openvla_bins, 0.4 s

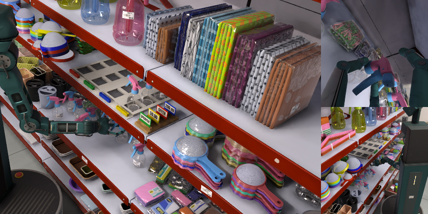R -212 102 1931, 81 2 59, 59 4 -81, 66, tips 0 -25 153, 63 37 152, -22 13 154. Base. Camera 1315, 12 -82 -56

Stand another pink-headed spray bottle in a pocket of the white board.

107 144 54 121 173 160 89 128 128 128 128 128 128 128 128 128 128 128 128
